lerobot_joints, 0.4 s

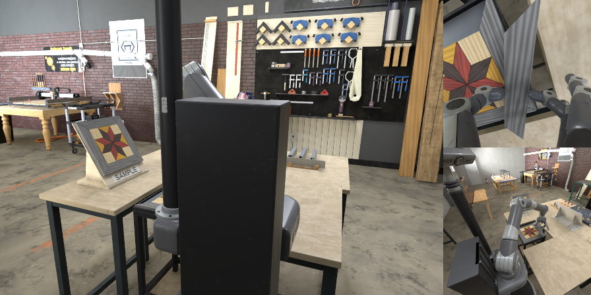R joints -59 56 -37 79 19 69 19, 577 395 68, -3 2 -100, 91 -41 -4, 41, tips 0 -34 158, 30 102 173, 0 30 160, -30 102 172. Torso joints 800. Base. Camera -599 -188 543, 90 38 -24, 39 -92 1
{"j1.pos": -59.2, "j2.pos": 55.7, "j3.pos": -37.1, "j4.pos": 78.6, "j5.pos": 18.9, "j6.pos": 69.3, "j7.pos": 19.1, "grip.pos": 27, "thumb_x.pos": 0.0, "thumb_y.pos": -33.7, "thumb_z.pos": 158.5, "index_x.pos": 30.3, "index_y.pos": 101.5, "index_z.pos": 173.0, "middle_x.pos": 0.0, "middle_y.pos": 30.2, "middle_z.pos": 160.3, "ring_x.pos": -30.3, "ring_y.pos": 102.1, "ring_z.pos": 172.2, "t1.pos": 800.1, "forward.pos": 0.0, "left.pos": 0.0, "turn_left.pos": 0.0}

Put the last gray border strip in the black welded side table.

{"j1.pos": -60.6, "j2.pos": 53.2, "j3.pos": -30.8, "j4.pos": 79.5, "j5.pos": 14.3, "j6.pos": 65.6, "j7.pos": -1.4, "grip.pos": 17, "thumb_x.pos": 0.0, "thumb_y.pos": -30.2, "thumb_z.pos": 157.3, "index_x.pos": 30.3, "index_y.pos": 101.9, "index_z.pos": 172.8, "middle_x.pos": 0.0, "middle_y.pos": 24.3, "middle_z.pos": 158.2, "ring_x.pos": -30.3, "ring_y.pos": 102.2, "ring_z.pos": 172.1, "t1.pos": 800.1, "forward.pos": 0.1, "left.pos": 0.0, "turn_left.pos": 0.0}
